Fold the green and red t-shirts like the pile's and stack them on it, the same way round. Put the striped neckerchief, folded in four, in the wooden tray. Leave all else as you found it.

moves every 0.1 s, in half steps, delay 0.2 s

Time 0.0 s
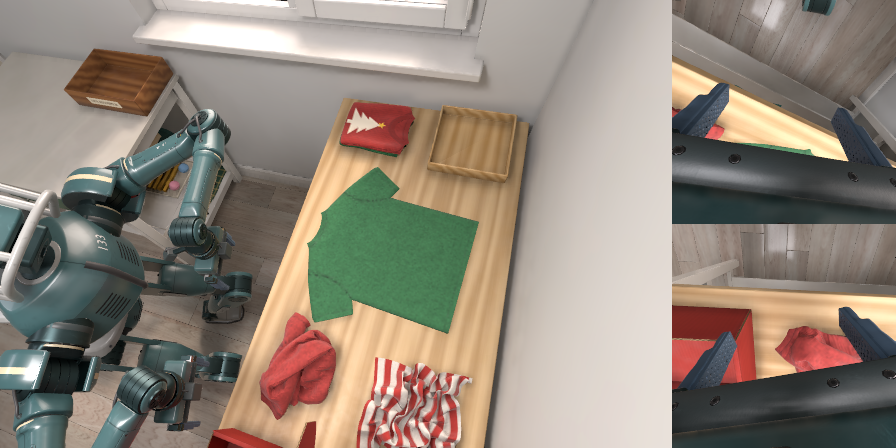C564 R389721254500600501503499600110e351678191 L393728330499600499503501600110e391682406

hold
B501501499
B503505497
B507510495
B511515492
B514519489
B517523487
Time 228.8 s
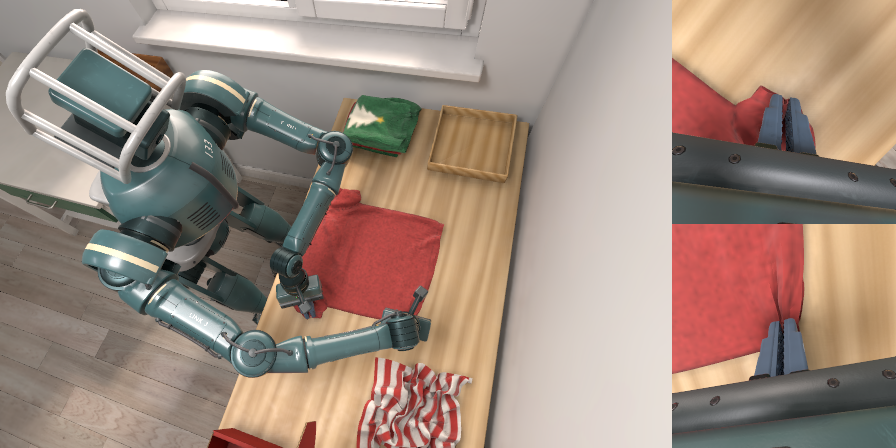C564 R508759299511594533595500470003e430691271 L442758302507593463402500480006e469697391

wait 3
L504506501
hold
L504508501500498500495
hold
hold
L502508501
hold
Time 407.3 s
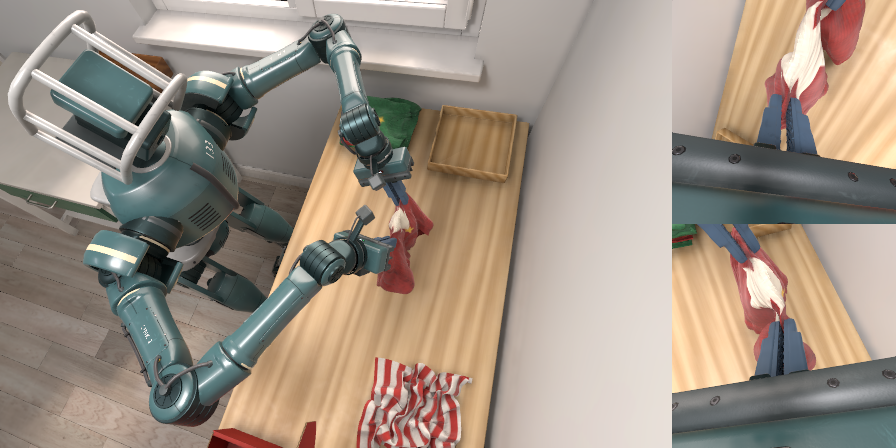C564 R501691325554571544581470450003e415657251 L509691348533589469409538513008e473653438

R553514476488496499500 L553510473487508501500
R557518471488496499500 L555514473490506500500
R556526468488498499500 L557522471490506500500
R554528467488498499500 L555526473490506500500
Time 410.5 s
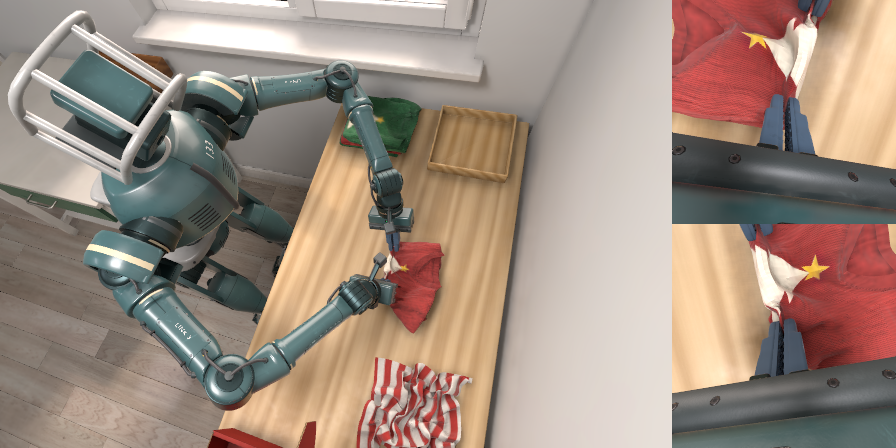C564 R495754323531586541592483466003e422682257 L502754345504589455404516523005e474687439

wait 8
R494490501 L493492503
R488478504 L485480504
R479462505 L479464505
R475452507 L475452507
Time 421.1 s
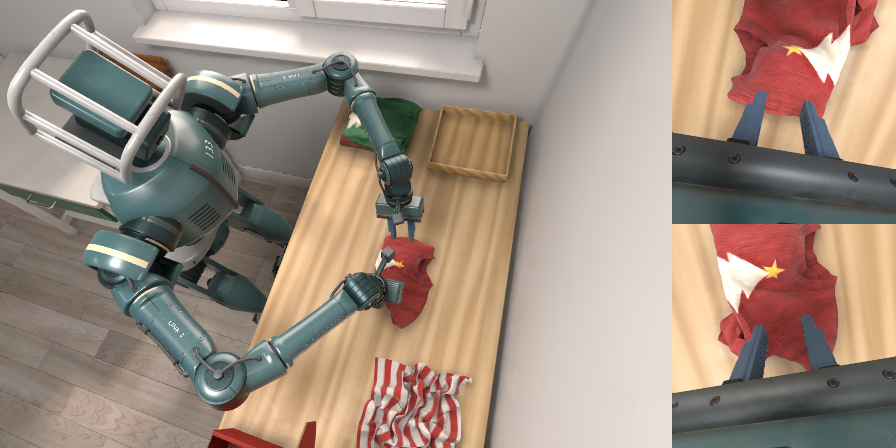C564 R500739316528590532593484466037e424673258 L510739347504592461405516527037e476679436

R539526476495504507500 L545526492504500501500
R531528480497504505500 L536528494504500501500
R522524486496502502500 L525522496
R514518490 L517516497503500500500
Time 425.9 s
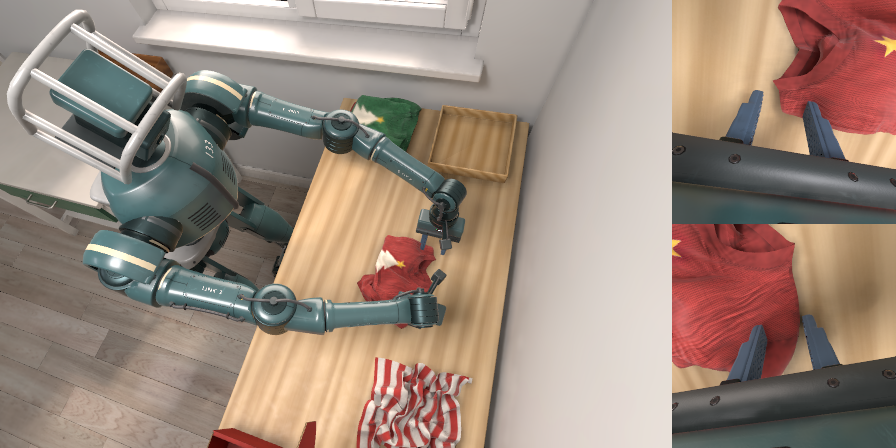C564 R515755305502597526593507465040e440686291 L527754343487596477405495531044e474687398

R498514499497500493500 L496518502497500493500
R500516500497500493500 L494518501497500493500
R500514500 L496514502
R500510500 L499510502500498497500
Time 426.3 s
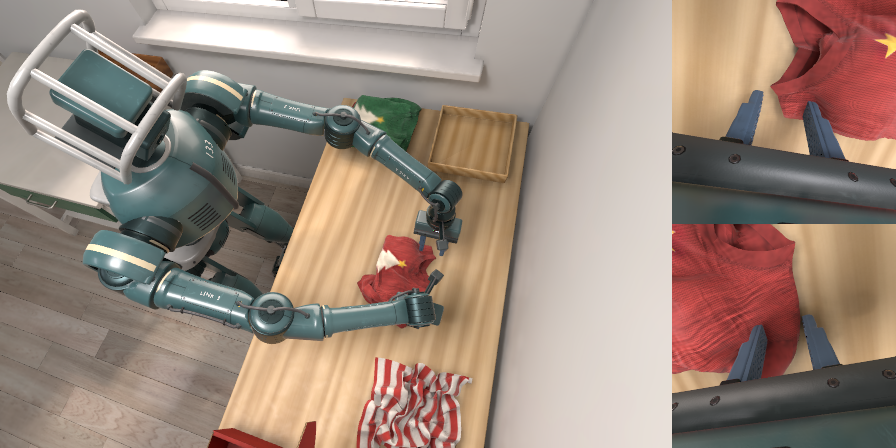C564 R514757305506597524594503465040e439687287 L527757343490596476405498531044e475688403

R500510500 L502508501
L500508500500500500500
R499508502 L501508498
L501508498
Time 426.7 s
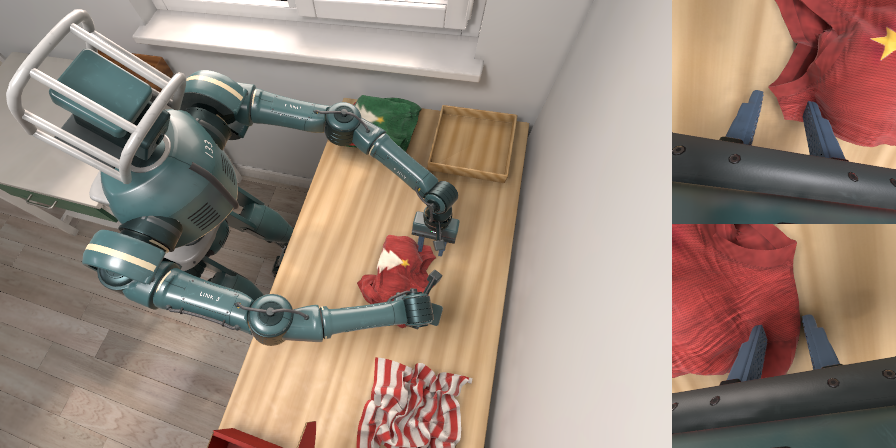C564 R515758305507597524593502464040e438687286 L526759344492597475405500530044e475689406

R500508500 L500508500
R500508500500500500496 L500508500500500500495
R499508502 L500508500
R497508500501500498493 L497508500500500500494
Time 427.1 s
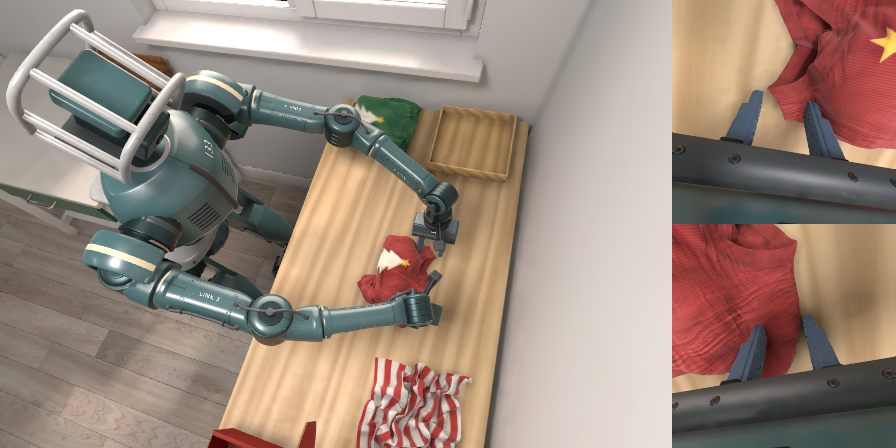C564 R514758305507597524593502464040e438687286 L526759343492596475405500530044e475689405

R497508500 L496508502
R497508500498500499497 L496508502500500500494
R496508502 L496508502
R497508500500500500496 L496508502500500500496
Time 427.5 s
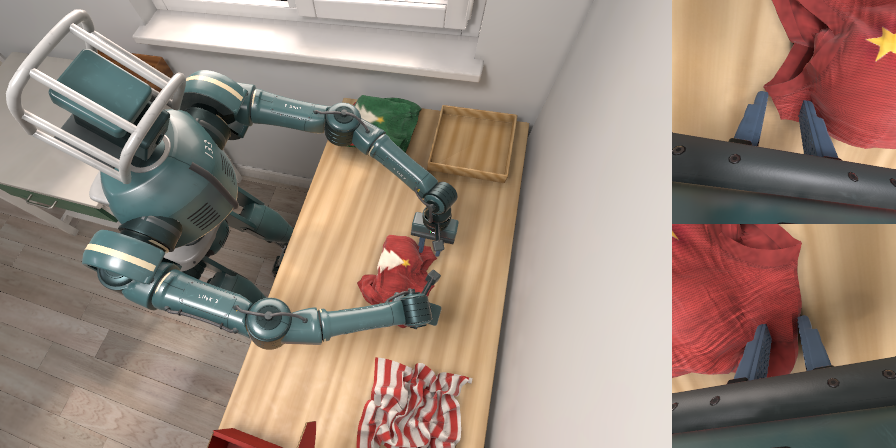C564 R514758306507597525593502464028e438687284 L526759344492596475405500531031e475689406

R496508502 L493508503
R497508500500500500496 L496508502501500498495
R494508501 L493508503
R497508500500500500496 L496508502500500500495
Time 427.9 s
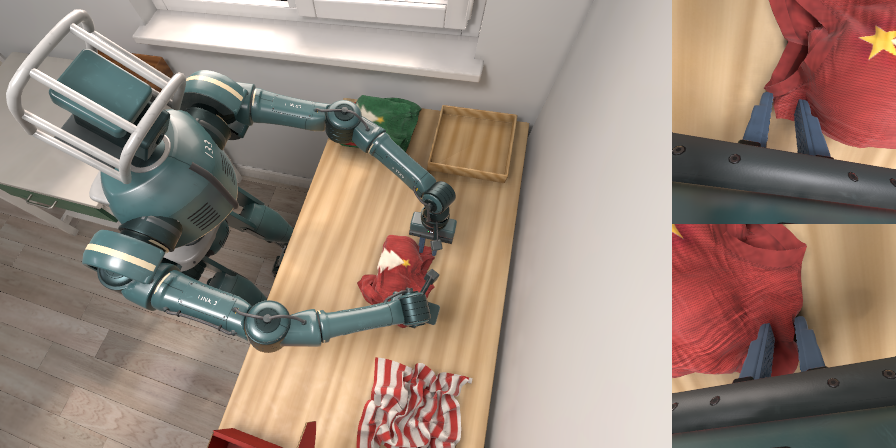C564 R513758306507597525593502464020e437687283 L524759344492596475405500531021e476689408

R494508501 L493508503
R496508502500500500492 L496508502500500500492
R494508501500500500492 L493508503502500501492
R494508501 L493508503
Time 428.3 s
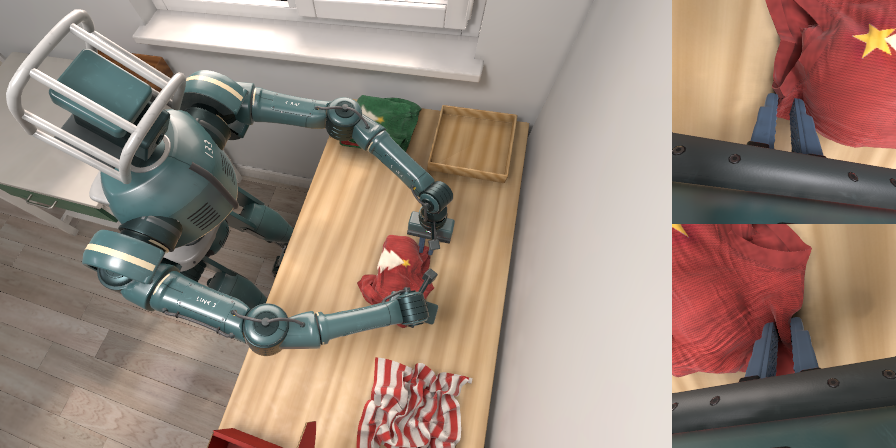C564 R512758307508597525593502464012e437686281 L523759344492596475405500530012e476689410

R494508501499500502495 L493508503
hold
hold
R497508500500500500500
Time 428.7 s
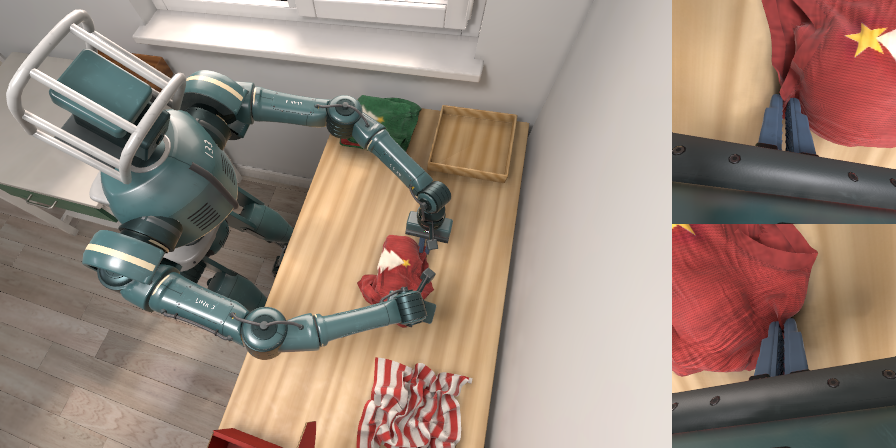C564 R511758307508597524593502464004e436686279 L522759345492597475405500530006e476689411

hold
hold
R500508500
hold
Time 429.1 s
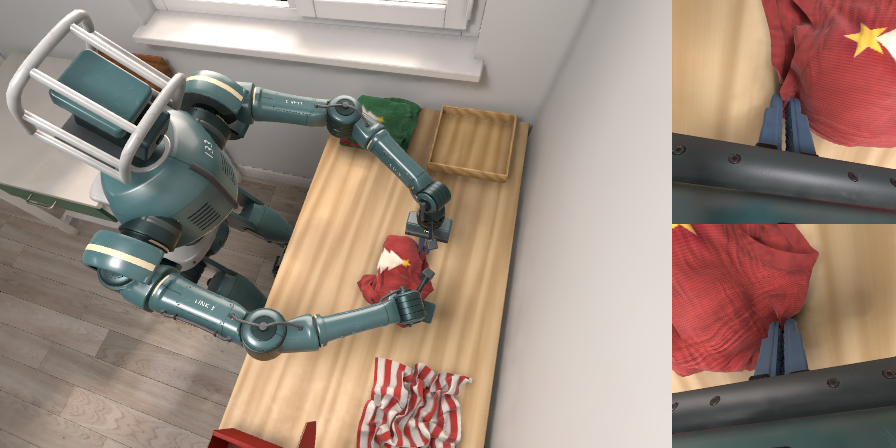C564 R511758307508597524593501464004e436686279 L522759345492597475405500530006e476689411

hold
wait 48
R496496499500500497500 L496494502500500497500
R493480500497500493500 L493478503497500493500
R491458499496498488500 L492454501495498489500
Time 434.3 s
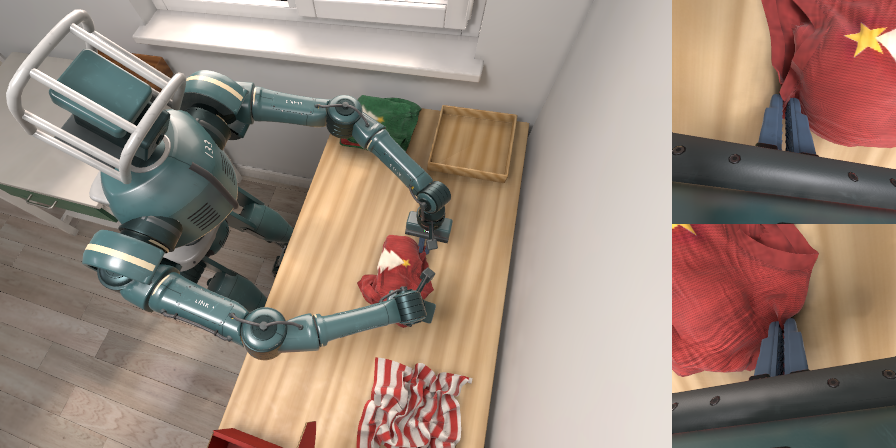C564 R511758307508597524593501464004e436686279 L522759345492597475405500530006e476689411

R490438500497498483500 L489436502495498487500
R488426499497498481500 L489424502494498484495
R488420499495498479500 L489418502493498483500
R490416498495498479500 L490414500493498483500
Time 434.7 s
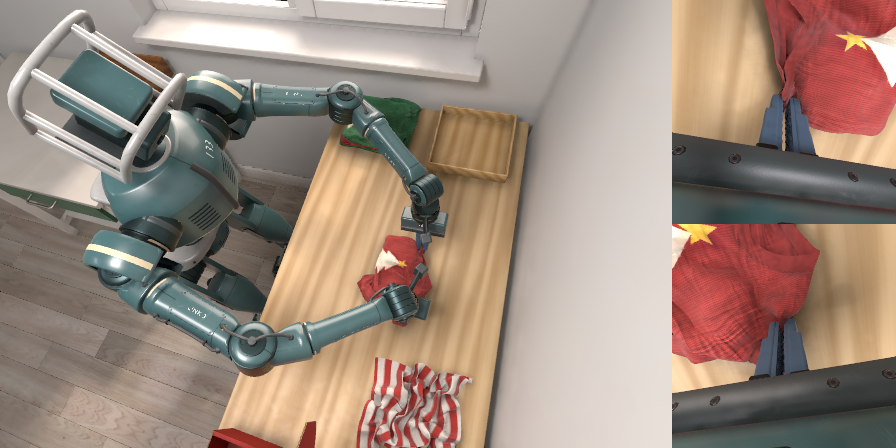C564 R509750307516596522593493465004e432680270 L521751345500596472405508529006e477684421

R491416496495498482500 L491414499491498484500
R493416495497500483500 L492414497493498485500
R493414495499502484500 L494414498493498485500
R493412495498502486500 L494414498493498485500
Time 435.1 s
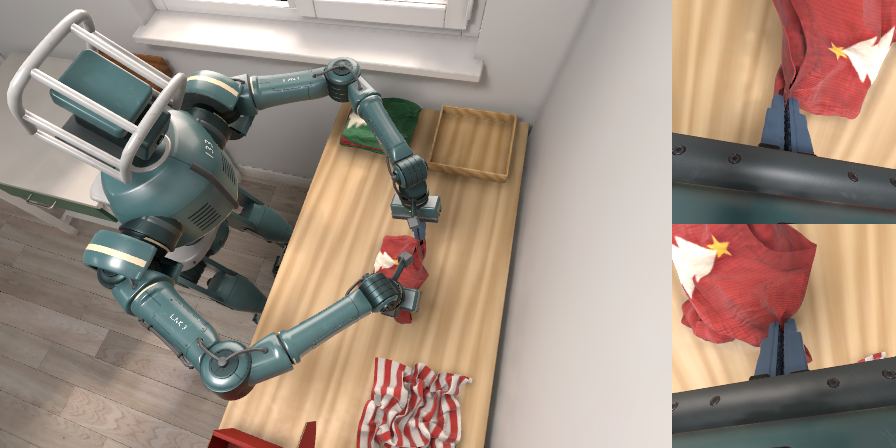C564 R506733307529594519592478467004e426669261 L519733345512594467406522527003e477675430

R493412495496502485500 L494414498495498487500
R493414495496502485500e476456486 L494414498495498487500
R495414494499502484500e475456487 L493414495493498485500
R496412495499502484500 L495414497493498485500
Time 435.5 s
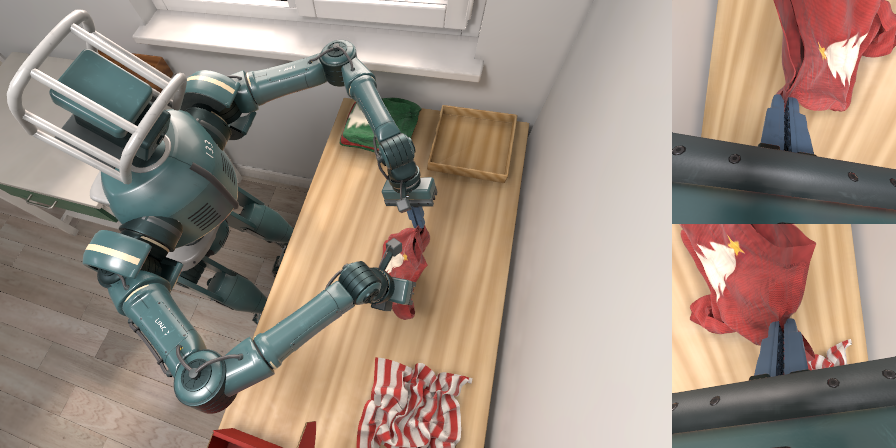C564 R505714306540590517588467466004e421660256 L517714345523590463409533524003e476667435

R496414495497502483500 L498414496493500485500
R496414495496502485500 L498416496493500485500e492460504
R499416494498502486500 L498416496493498485500
R506416495498502486500 L505416493495496487500
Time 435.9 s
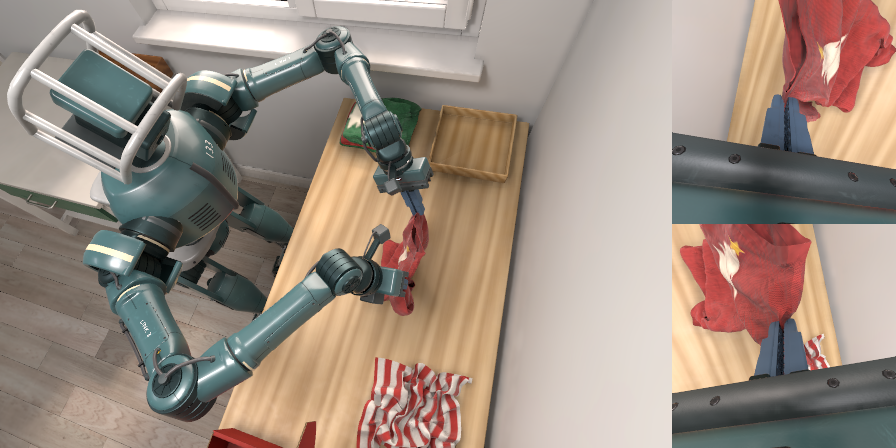C564 R504695305551585514583456466004e415651254 L516695344532585459413544521003e475660438

R513416492496502485500 L513416492495498487500
R522416489496502485500 L524416487496498485500
R532416486496502485500 L532416486494498484500
R539420483496502485500 L539418483494498484500
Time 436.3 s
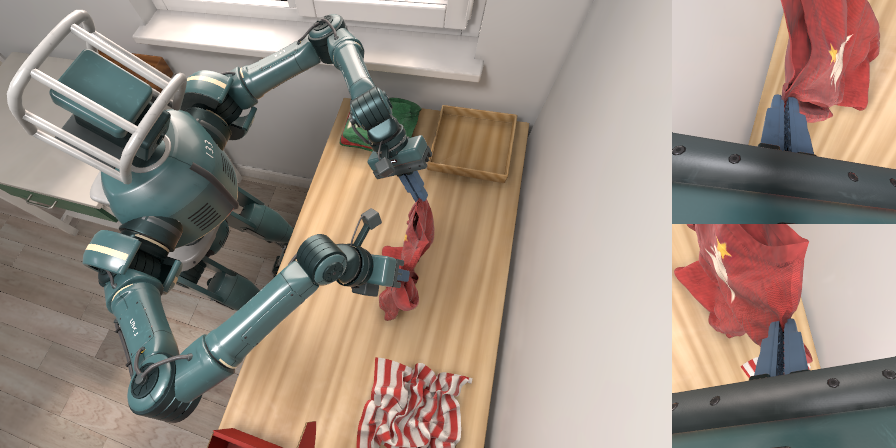C564 R505677303559580511578447466004e412645254 L517677343541580456417553518003e473652438

R543424481494504484500e508474523 L543424484495498487500
R547432482496502485500e515476527 L547430482495498487500
R550438481498502486500 L550438481495498487500
R550452481498502489500 L551452482496498488500
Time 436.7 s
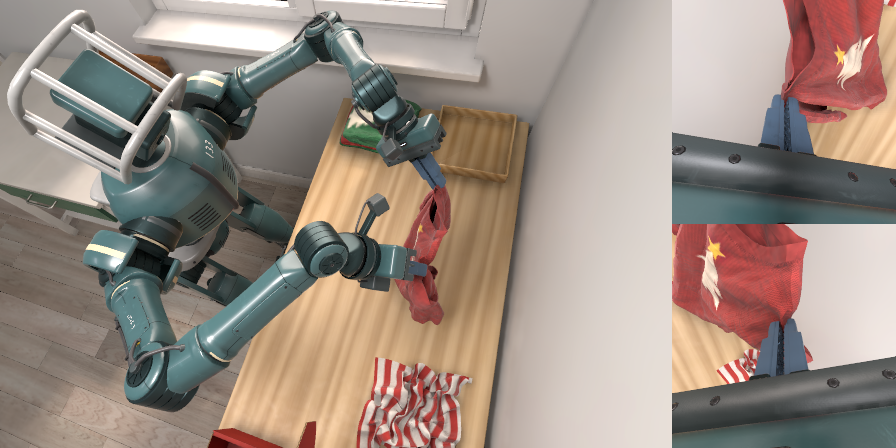C564 R512660300568573508571438467003e414640258 L525660339550573454423562515003e473646431

R549464483497502491500 L549462483497498491500
R540478489 L539474486497498493500
R527486492 L528484491
R513494495500500497500 L515492496
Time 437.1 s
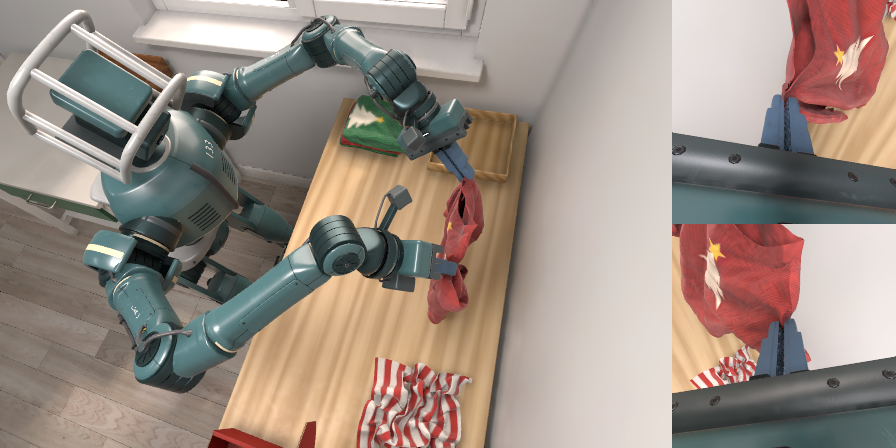C564 R523649296573568505565432467003e418637264 L535649335556568452428568512003e472643423

hold
hold
hold
hold
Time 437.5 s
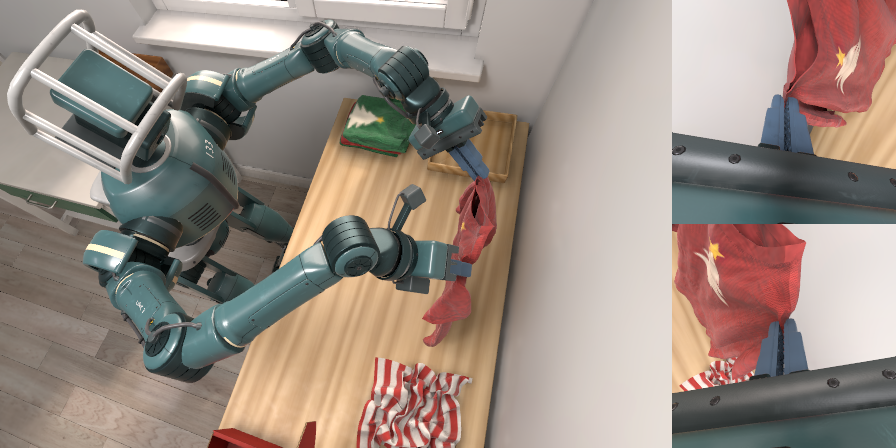C564 R527647294574567505564431467003e421638267 L539647334557567452428569511003e472642419

hold
hold
R500498500
hold
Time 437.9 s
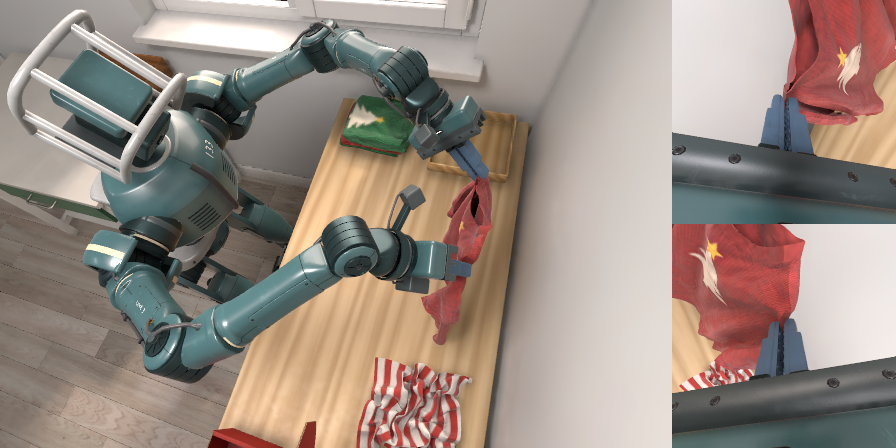C564 R526647294574567505564431467003e420638267 L539647334557567452428569511003e472642419

hold
hold
hold
hold
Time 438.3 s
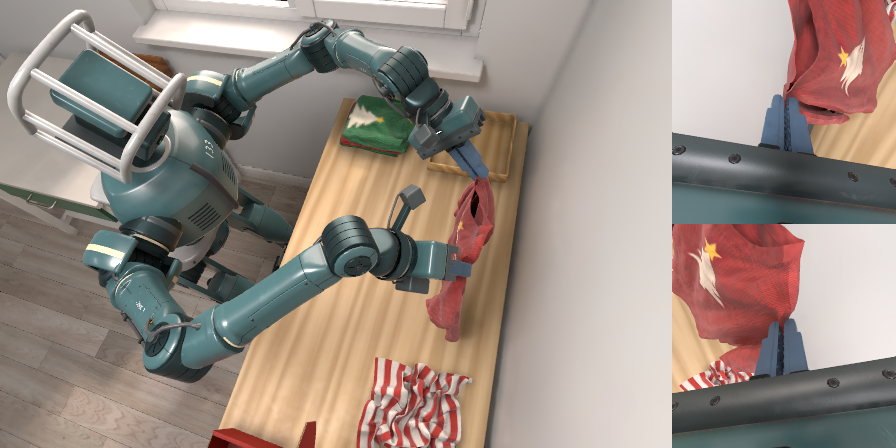C564 R526647294574567505564431467003e420637267 L539647334557567452428569511003e472642419

hold
hold
hold
hold
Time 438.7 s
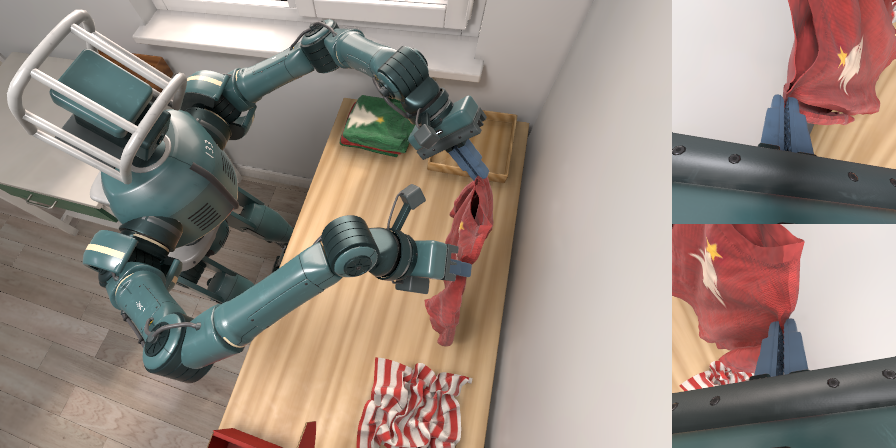C564 R526647294574567505564431467003e420637267 L539647334557567452428569511003e472642419

hold
hold
hold
hold
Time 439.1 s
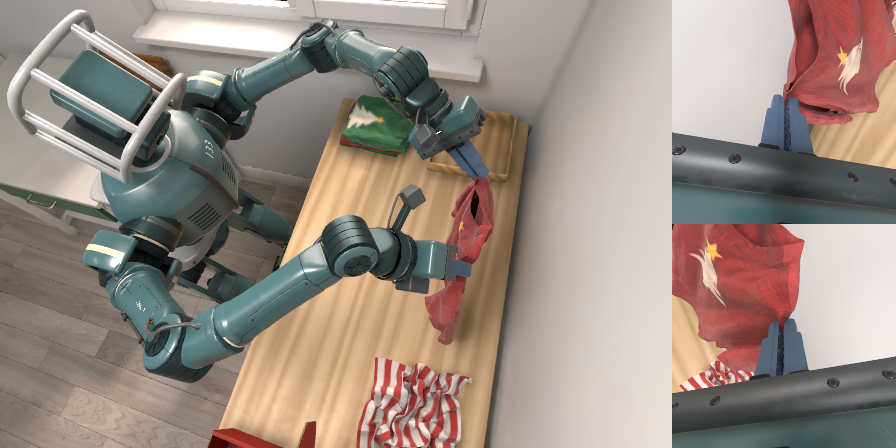C564 R526647294574567505564431467003e420637267 L539647334557567452428569511003e472642419

hold
hold
hold
hold
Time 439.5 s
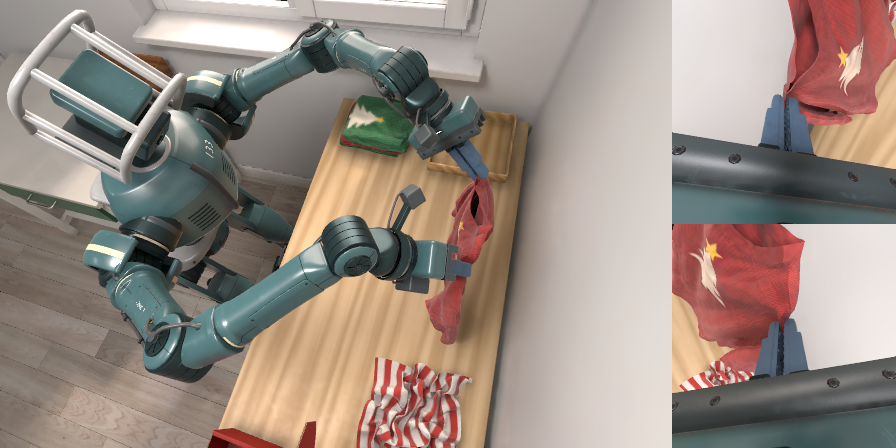C564 R526647294574567505564431467003e420637267 L539647334557567452428569511003e472642419

hold
hold
hold
hold
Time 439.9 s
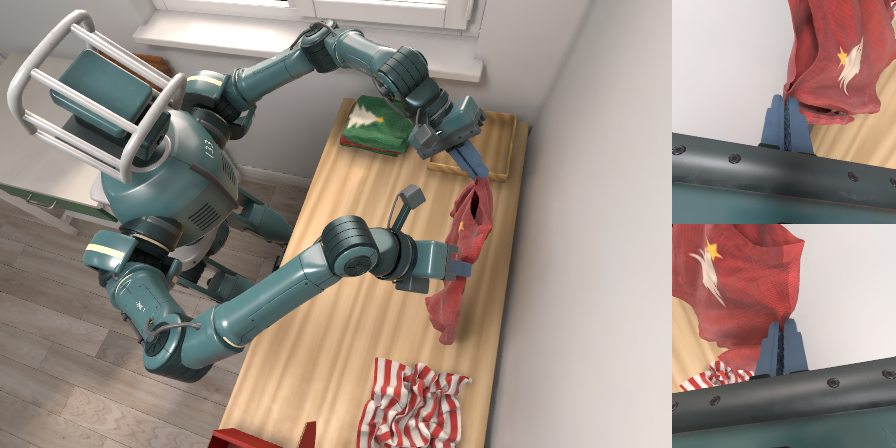C564 R526647294574567505564431467003e420637267 L539647334557567452428569511003e472642419

hold
hold
hold
hold
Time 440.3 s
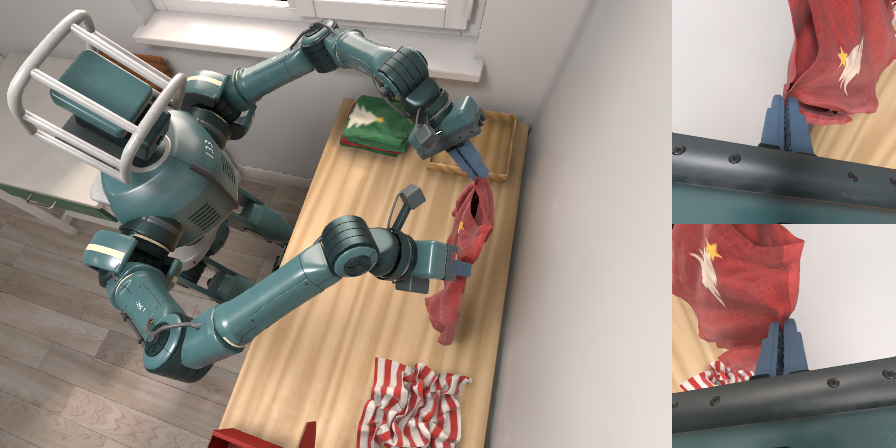C564 R526647294574567505564431467003e420637267 L539647334557567452428569511003e472642419

hold
hold
hold
hold
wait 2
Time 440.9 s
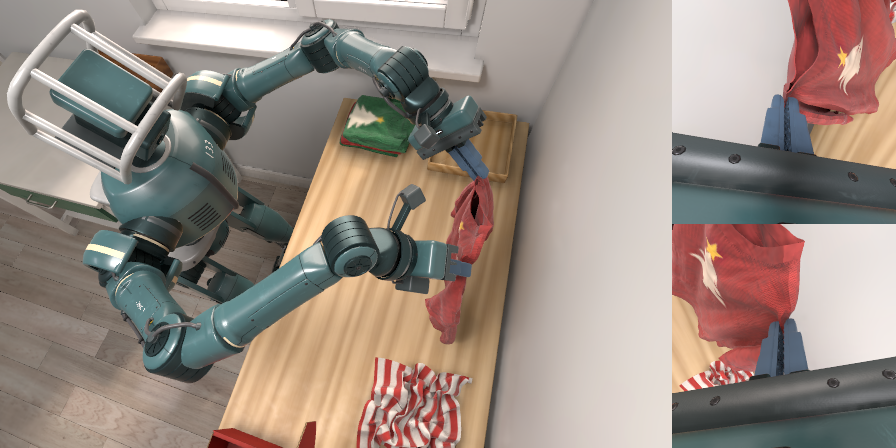C564 R526647294574567505564431467003e420637267 L539647334557567452428569511003e472642419

hold
hold
hold
hold
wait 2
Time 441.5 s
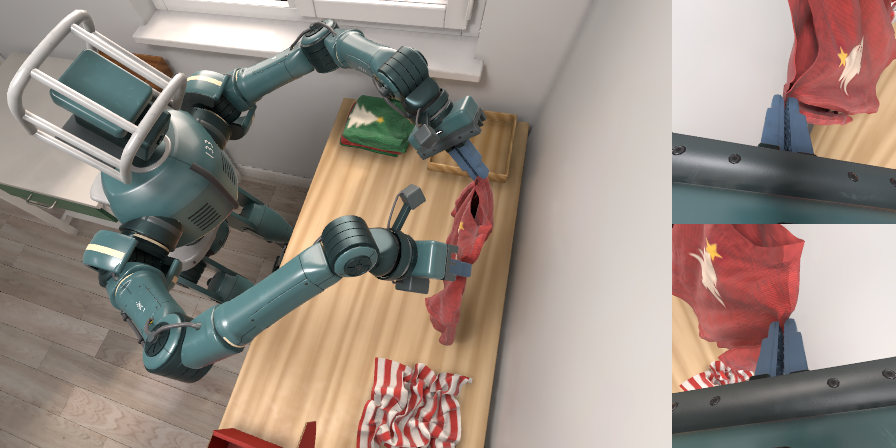C564 R526647294574567505564431467003e420637267 L539647334557567452428569511003e472642419

hold
R515502493500500497500 L515500496499500494500
R527506489499502494500 L528504491499498492500
R524516490497502493500 L526518491497498493500
R511528495499500494500 L509530497
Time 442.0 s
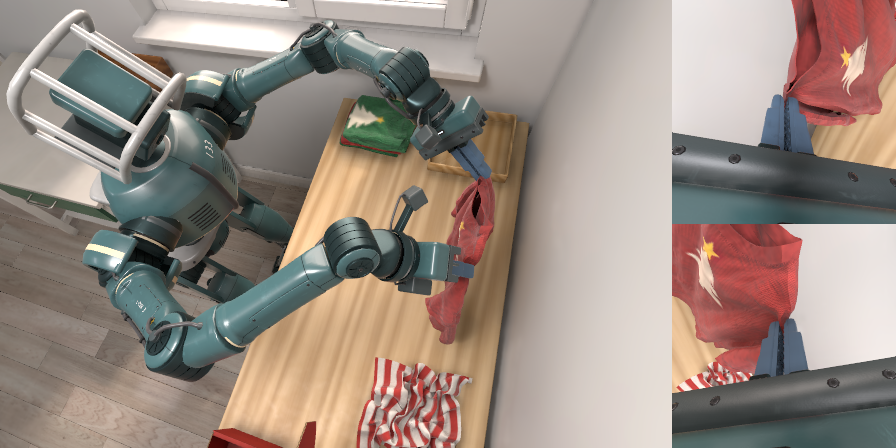C564 R528647293575566505563430467003e421638267 L541647334559565452430571511003e472642419

R489548502501500498500 L489550505
R472564509502500504500 L473566508500502503500
R463566511503498509500 L463568511503502509500
R458558512502498514500 L458558515504502515500
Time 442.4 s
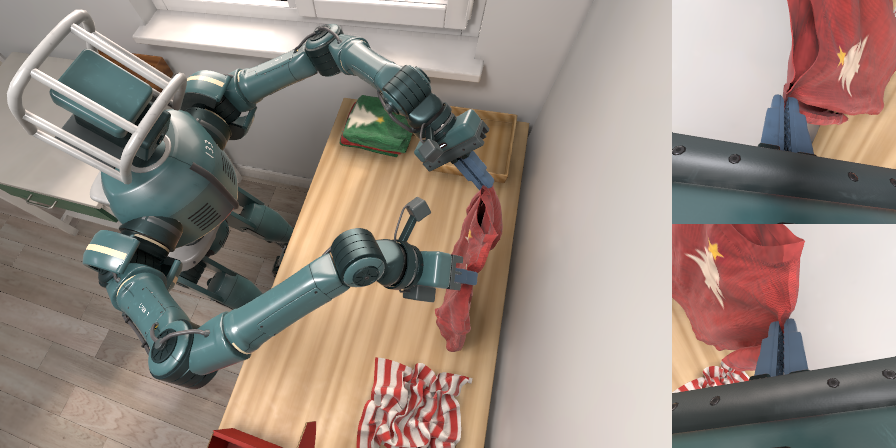C564 R529655293577564504562429467003e421641265 L542655333560564452431572510003e474646420

R452550513503498517500 L453552516506502516500
R447548517505498518500 L447550517507502517500e498506528
R443546519505496518500 L444548517507502517500e497506529
R441544518505496518500 L441544518505504518500e498506528
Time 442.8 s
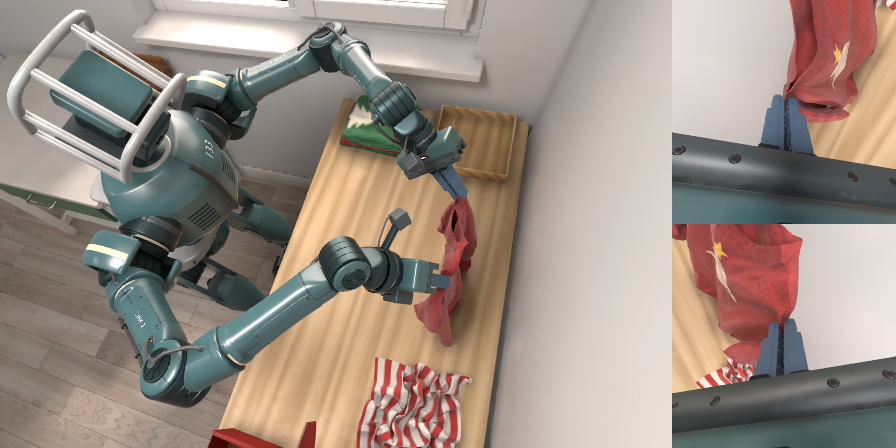C564 R519668296570571507569436466003e417644259 L532668336553571453425565513003e475650428

R441544518505498518500 L440544519505504518500
R440544519505498518500e480500484 L440546519506502519500
R443546519505498518500 L443548516507502517500
R444546517506496516500 L445548516506504516500
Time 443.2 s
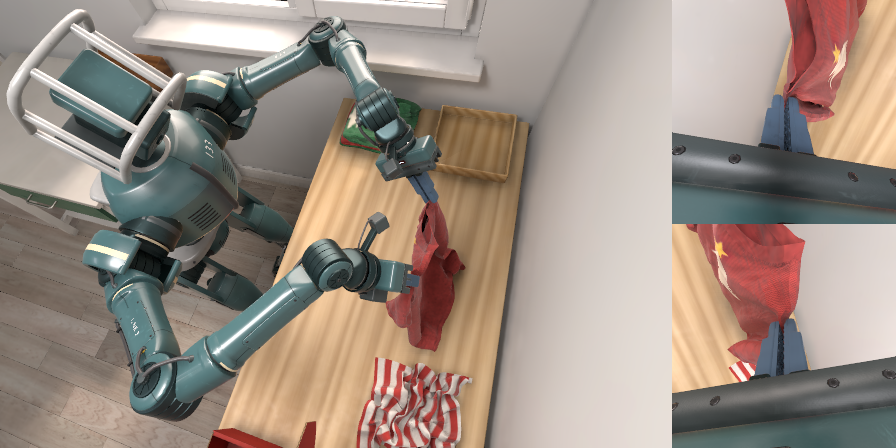C564 R507677300560579511577447466003e413646254 L520677341542579455418554517003e474652434

R447546517506496516500 L447546517505504518500
R447546517506498519500 L444546517506502519500
R445546516506498519500 L444546517507502517500
R444548517505496518500 L445548516506504516500
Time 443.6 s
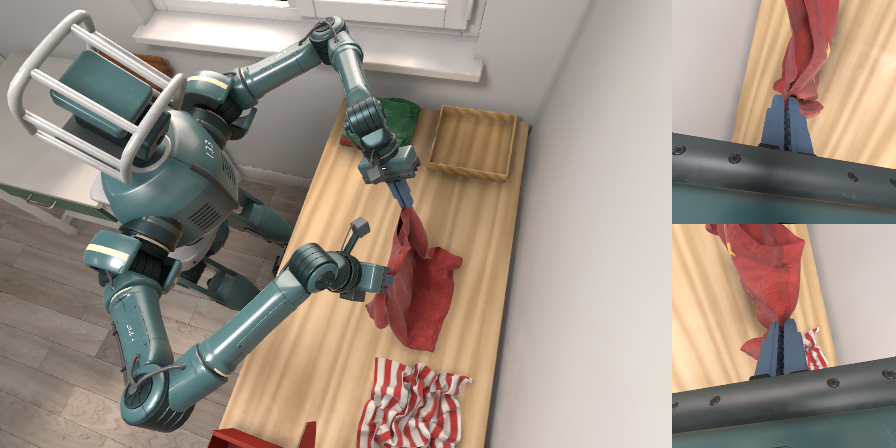C564 R495687304550585516584457466003e409647250 L508687344531585458412543521003e474655439

R446548518505496518500 L447548517505504518500
R447548517505498518500 L446548518505502518500
R445546516505498518500 L447548517507502517500
R445546516505496518500 L445548516507504517500
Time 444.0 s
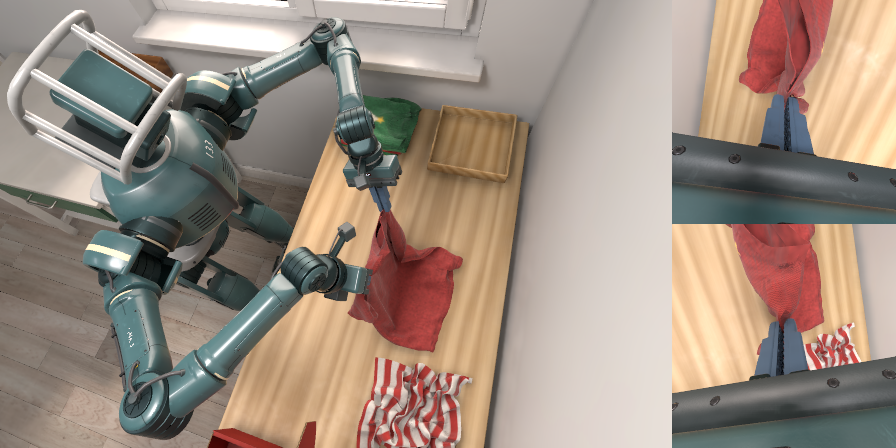C564 R483697308538590520589470466003e407651248 L496698348519590461408530525003e473659443

R447548517505496518500e495510494 L445548516505504518500
R449550518506498516500 L447548517505502518500
R449550518505498513500 L450550516504502515500e498516510
R448550515504498512500 L450552516504502512500e496516512
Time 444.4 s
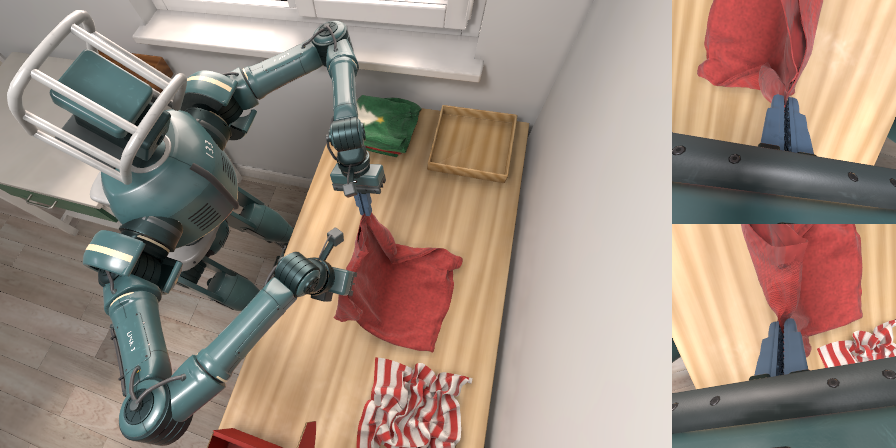C564 R472707312526594524593483467003e405654246 L485708352507593465406518528003e473663445

R449550513504498512500 L450552516505502511500e498520510
R450552516504498512500 L450550516503502509500e496520512
R451552517503498509500 L451552515502502511500
R450552516503498509500 L451552515504502512500
